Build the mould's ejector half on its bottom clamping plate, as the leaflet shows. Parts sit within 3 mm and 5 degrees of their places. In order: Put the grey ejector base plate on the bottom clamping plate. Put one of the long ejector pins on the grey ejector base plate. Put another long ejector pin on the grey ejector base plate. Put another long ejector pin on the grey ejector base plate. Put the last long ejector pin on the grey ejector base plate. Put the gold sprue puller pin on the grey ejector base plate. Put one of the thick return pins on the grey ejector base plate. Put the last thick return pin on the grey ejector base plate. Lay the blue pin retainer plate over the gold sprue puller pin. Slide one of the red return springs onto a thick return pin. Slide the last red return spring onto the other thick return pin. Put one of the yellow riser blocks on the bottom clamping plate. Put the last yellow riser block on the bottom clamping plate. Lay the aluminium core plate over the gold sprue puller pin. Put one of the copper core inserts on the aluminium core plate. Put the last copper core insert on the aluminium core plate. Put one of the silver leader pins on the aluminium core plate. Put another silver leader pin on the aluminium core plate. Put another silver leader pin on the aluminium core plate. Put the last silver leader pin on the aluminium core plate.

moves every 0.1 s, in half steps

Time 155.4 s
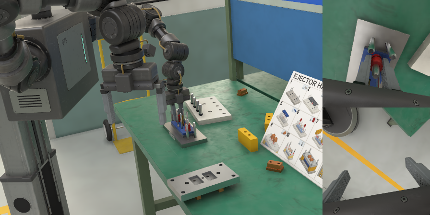C520 R477588466500600500596500470110e423508437 L500673668500600500593500537020e479570715

hold
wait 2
L500500500500500500513
hold
hold
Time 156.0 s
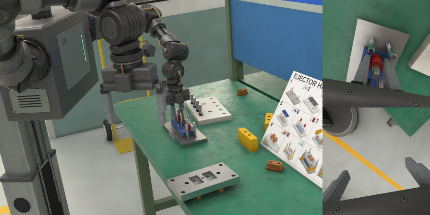C520 R477588466500600500596500470110e423508437 L500673668500600500593500537032e479570715

hold
L500484500
L500458500
L507428495e497458507
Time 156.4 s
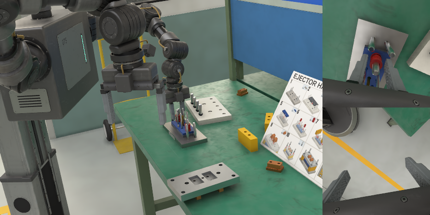C520 R477588466500600500596500470110e423508437 L500670668500600500593500537033e478568715

L516404487
L539410468500502500503
L566446447500504502500
L587484431500504502505
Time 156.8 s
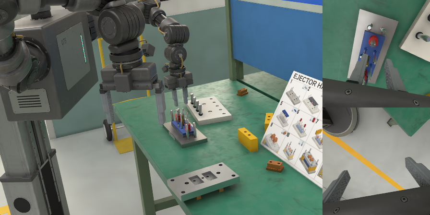C520 R476587466500600500596500470110e423508437 L507654663501600500593500536034e483560712

L596510425500504502500
L594520426500506500500
L592522426
L592522426500506498505e568512404
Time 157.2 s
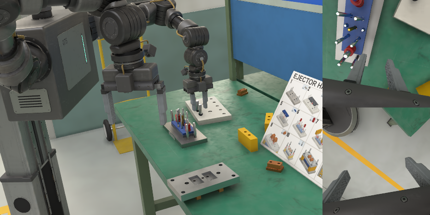C520 R477588466500600500596500470110e423508437 L525657648499600500594501533038e498562696

L594524426e561512399
L592524426500506500503e552512397
L594524424e549518389
L594524426500506498500e544520384
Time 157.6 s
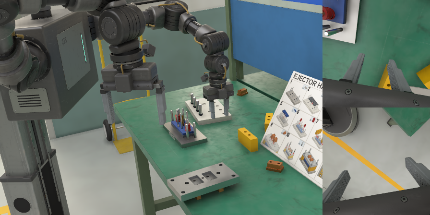C520 R477588466500600500596500470110e423508437 L544662634499600500596501530046e509564675

L593524428
L582520436502506498504
L564516452
L541510468
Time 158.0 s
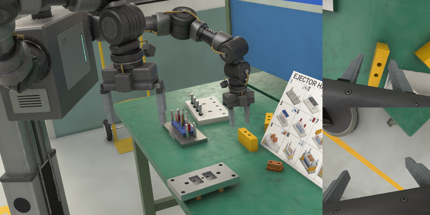C520 R477588466500600500596500470110e423508437 L559666621499600500596501526050e514569652

L520506486
hold
hold
hold
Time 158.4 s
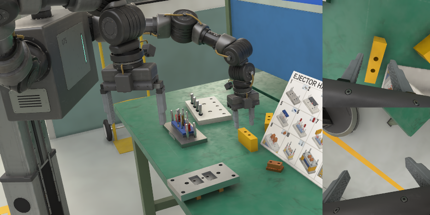C520 R477588466500600500596500470110e423508437 L562667619500600500596500526050e515570647

L502522502
L502546502
L500560502
L500554502
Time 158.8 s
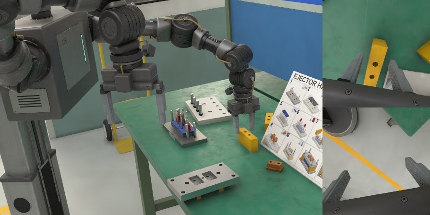C520 R477588466500600500596500470110e423508437 L562674619500600500596500526050e514575645

L500534500
hold
hold
L500498500500500500469
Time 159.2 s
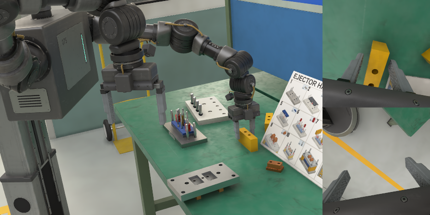C520 R477588466500600500596500470110e423508437 L562678619500600500596500526050e514579643

hold
hold
hold
hold
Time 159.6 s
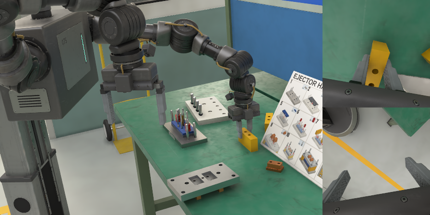C520 R477588466500600500596500470110e423508437 L562678619500600500596500526028e514579643

hold
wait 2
L493478507500506500500
L483458517500512500500
L469440532498524498500
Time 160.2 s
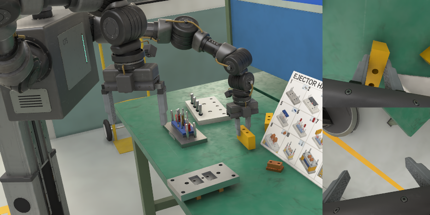C520 R478588466500600500596500470110e423508437 L560675621499600501598500521028e514576646

L453436543496534499500
L443436553498540498500e487434606
L441442554498540500500
L443452553498540500500
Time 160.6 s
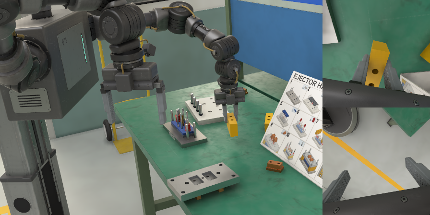C520 R477587466500600500596500470110e423508437 L550664632500600501600500495028e512565665

L443458553498542500500
L445458553498542500500
L443456555498542500500
L441456556498542500500
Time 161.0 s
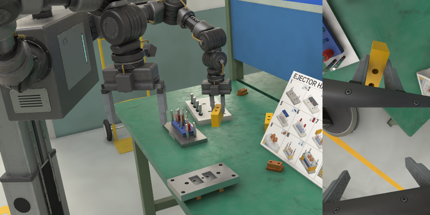C520 R477588466500600500596500470110e423508437 L539658643500600501594500467028e506558681

L439456556498542500500e457462575
L436454559498540500500e451460576
L434454561498538502500
L443460553498538502500
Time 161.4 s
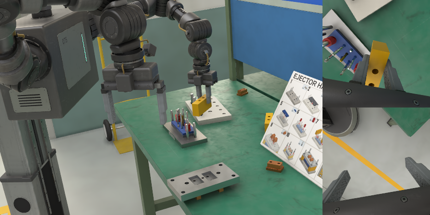C520 R477588466500600500596500470110e423508437 L527650654500600501582500443028e497551696

L451472544498540502500
L451482544498542500500
L444488551500542500500e443510563
L439492556500540500500
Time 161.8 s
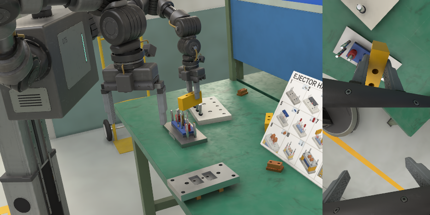C520 R477588466500600500596500470110e423508437 L517648664501600501562500422028e488551707

L441494556498540502500
L441504554498540502500
L443512553500540502500
L453520541500532502500
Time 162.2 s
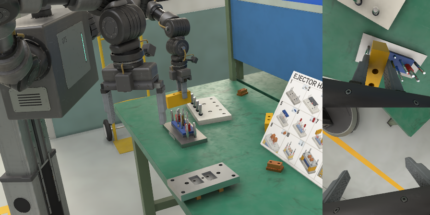C520 R477587466500600500596500470110e423508437 L508650674501600501542500409028e476554717

L467520529498524502500
L482512513
hold
L500492498500500500500
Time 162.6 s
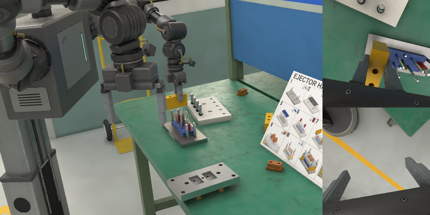C520 R477587466500600500596500470110e423508437 L503654678500600500532500405028e471556721

L497492496500500502500
hold
L498496498
L498504498498502502500
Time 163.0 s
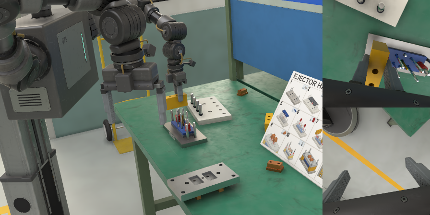C520 R477588466500600500596500470110e423507437 L503655678500600500532500405028e472556721

L498512498499502504500
L498514498e504518499
L500522498e506522497
L498534498e505522495
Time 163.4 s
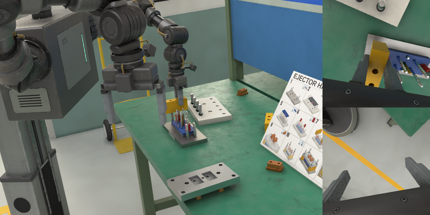C520 R477588466500600500596500470110e423508437 L503660678499600500531500405028e472560720

L498546498e513518492
L498552498e516518489
L498548498
L500534498
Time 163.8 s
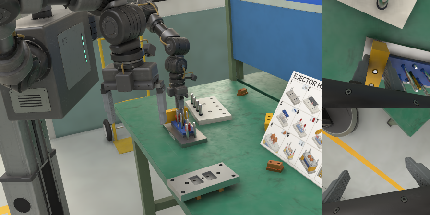C520 R477587466500600500596500470110e423508437 L503671678499600500531500405028e475564718

L500518498
hold
L498496500
hold
hold
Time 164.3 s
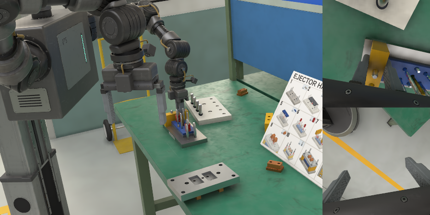C520 R477588466500600500596500470110e423508437 L503673678499600500531500405028e476566717

L498500498500500500510
L498500498500500500505
hold
hold
L498484500
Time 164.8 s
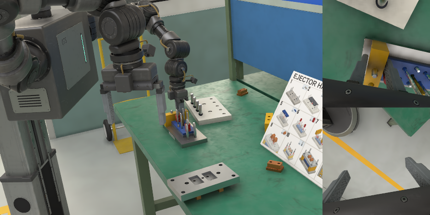C520 R477588466500600500596500470110e423508437 L503673677500600500531500405033e476566717

L500456502
L510428498500496500500
L527412493500490500500
L554428486500478500504
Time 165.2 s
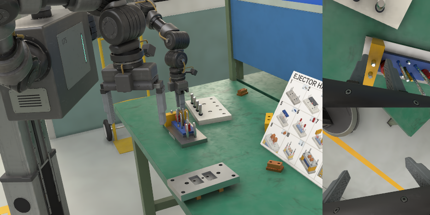C520 R477588466500600500596500470110e423508437 L505662677500600500533500406033e474561719

L586464480500462500500e551478458
L609500476500450502505e576492437
L619516472500448502500e583502430
L619522472500448500500e578514427
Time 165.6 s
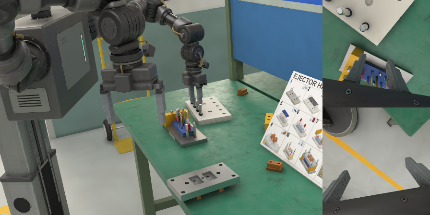C520 R477588466500600500596500470110e423508437 L524659673499600500559500419040e486559709

L617520472502450498500
L617520472502448498505
L617520472502448498500
L617520472500450500503
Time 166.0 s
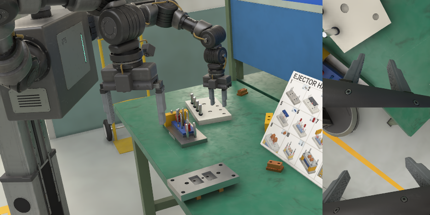C520 R477587466500600500596500470110e423508437 L547662667500600500583500445045e500563692

L615522475500450500500
L604520477502456500500e553536366
L582516483502464498500
L555506488502478498500
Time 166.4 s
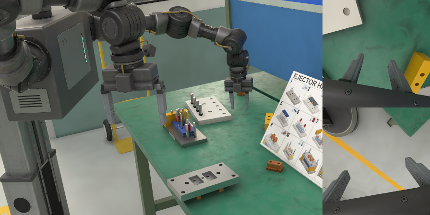C520 R477588466500600500596500470110e423508437 L567666662499600499596501472048e511571667

L524502496502490498500
hold
L501500504
hold
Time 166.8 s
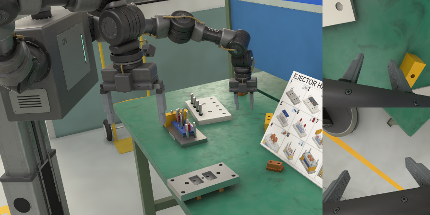C520 R477588466500600500596500470110e423508437 L570667661500600500597500476048e512573661

B501500500
B510500497
B525500491
B539499486
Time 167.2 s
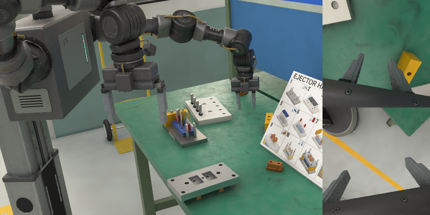C520 R478587465501600500595499470110e426508436 L574666660501600500597499475048e517573660

B545499484
B540499487
B526500492
hold
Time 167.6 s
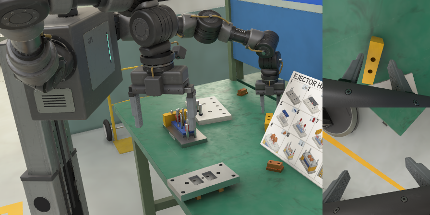C520 R494589457499600501594501466110e435508432 L596668648499600500596501471048e536573651

hold
hold
hold
hold
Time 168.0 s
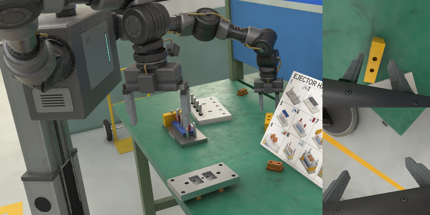C520 R488586459501600500594499466110e434508431 L592665650501600500596499472048e535572653

hold
hold
hold
hold
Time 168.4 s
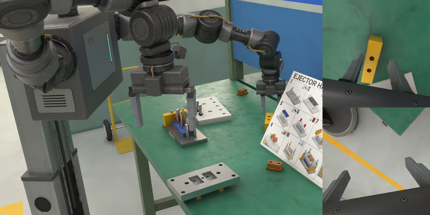C520 R493588458499600501594501466110e436508432 L595668648499600500596501471048e536573651

hold
L496496501
L501512498
L500536500
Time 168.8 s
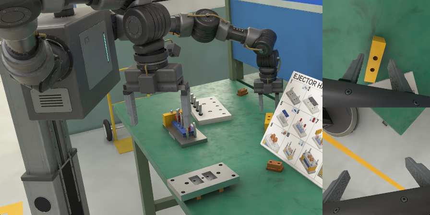C520 R490587458500600500594500466110e435508432 L593667649500600500596500471048e536574651

L495552503
L491554506
L494540501
L496522499
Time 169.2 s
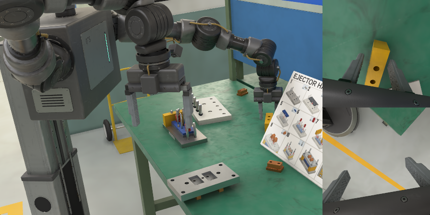C520 R491587458500600500594500466110e435508432 L592676650500600500596500471048e535581648

L500508500
hold
L500500502500500500471
hold
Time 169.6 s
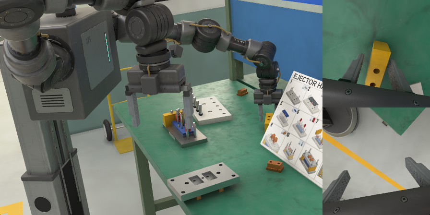C520 R491588458500600500594500466110e435508432 L592678649500600500596500471048e535582648

hold
hold
hold
L500500498
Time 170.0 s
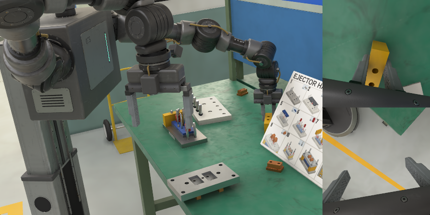C520 R491588458500600500594500466110e435508432 L592677650500600500596500472028e535582648

hold
hold
hold
L486484495500508500500
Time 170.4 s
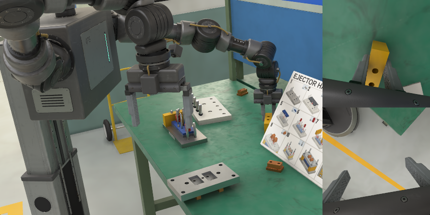C520 R491588458500600500594500466110e435508432 L592677650500600500596500472028e535582648

L471468490500516500500
L446450482500528500500
L424440475498536500500
L411434470496540501500
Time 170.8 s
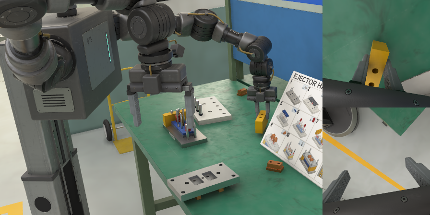C520 R492588458500600500594500466110e435508432 L586673647500600502591501459028e533572665

L411442470496540501500
L415452469496540501500
L415462469499542502500
L417460470499542502500
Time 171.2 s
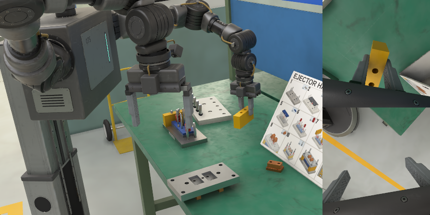C520 R491588458500600500594500466110e435508432 L567663641501600501574500433028e528565678

L415458471499542502500
L413458471499542502500
L413460469499542502500
L415460471499540502500
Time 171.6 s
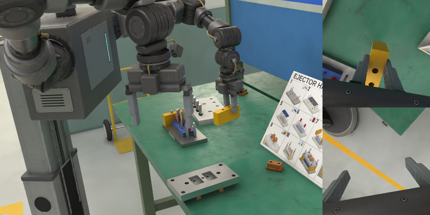C520 R491588458500600500594500466110e435508432 L551657636501600501552500415028e525561683

L419462472499538502500
L431468477499532502500e496478507
L451474483499524502500e499480502
L473484490
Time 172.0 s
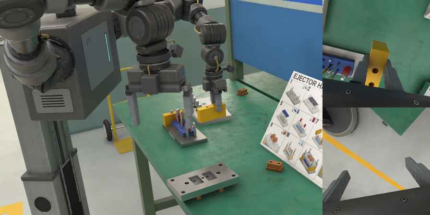C520 R491588458500600500594500466110e435508432 L537652632501600500533500405028e524557685

L488490494499506502500
hold
hold
hold
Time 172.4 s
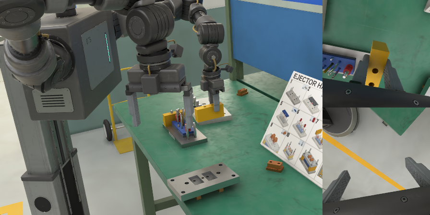C520 R491588458500600500594500466110e435508432 L536651631501600500530500405028e524557685

L498490500501500504500
hold
L498492499 B491500500
B475500500
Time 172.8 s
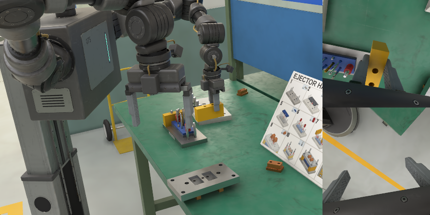C520 R491588458500600500594500466110e434508432 L536651631500600501530501405028e523557684

B460500501
B456500503
B460500503
B473500502
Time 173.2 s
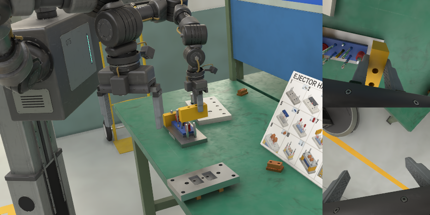C520 R472587462501600500594500466110e418508436 L518651635500600500530500405028e507557688

hold
hold
hold
hold
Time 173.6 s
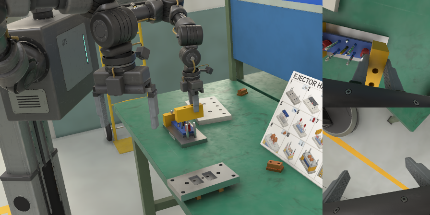C520 R474588463500600500594501466110e417508436 L518652636499600501530501405028e504557689

hold
hold
hold
hold
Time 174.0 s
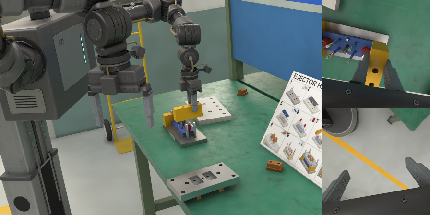C520 R471587463501600500594499466110e416508436 L516651636500600500530500405028e505557689

hold
hold
hold
L492488500
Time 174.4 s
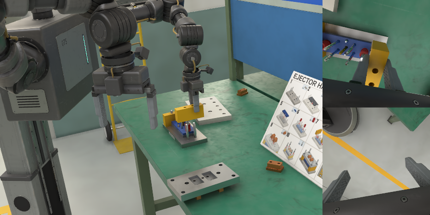C520 R472588463500600500594500466110e416508436 L517651636500600500530501405028e505557689

L493490497
L497500497
L498510499
L496508501
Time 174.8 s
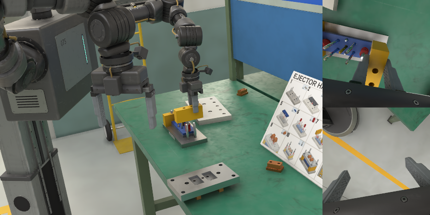C520 R472588463500600500594500466110e416508436 L516653635500600501530501405028e505558689

hold
L496492499
hold
hold
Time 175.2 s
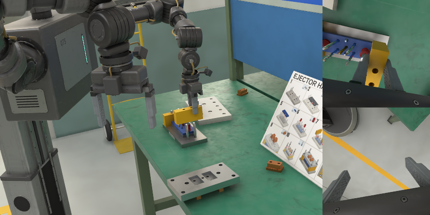C520 R472587463500600500594500466110e416508436 L516654636500600500530500405028e505559689

L500492498
hold
L497490497
hold
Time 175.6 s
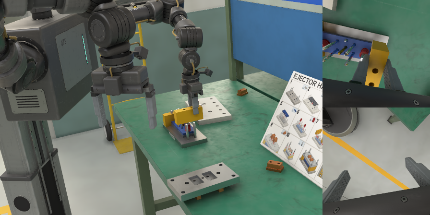C520 R472588463500600500594500466110e416508436 L516654636500600501530501405028e505559688

hold
hold
L502500500
L504508499
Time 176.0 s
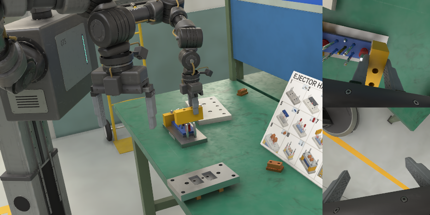C520 R472588463500600500594500466110e416508436 L517654635500600501530501405028e505559688

L504514499
L501516498
L500526498
L498540499
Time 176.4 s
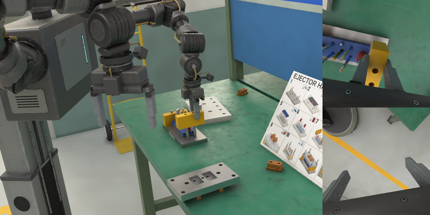C520 R472588463500600500594500466110e416508436 L517660635500600501530501405028e506562687

L498552500
L498552500
L498544500
L498530499
